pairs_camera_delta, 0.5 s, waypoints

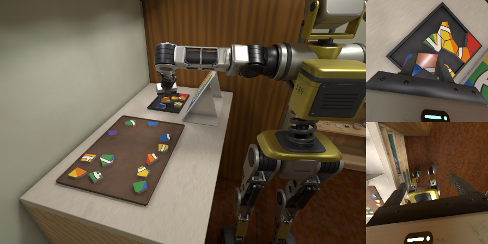R 594 -368 902, 0 84 54, 100 3 -5, 110. L -105 -143 1183, -15 44 89, 96 -15 23, 50. Base. Camera 1441, 0 -84 -54

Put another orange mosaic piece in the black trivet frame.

R: position x=+0 y=+0 z=+0 | L: position x=+23 y=-59 z=+90 rotation rx=+0.3 ry=+25.7 rz=+17.1 grip=-8 | base forward=+0 left=+0 turn_left=+0.0
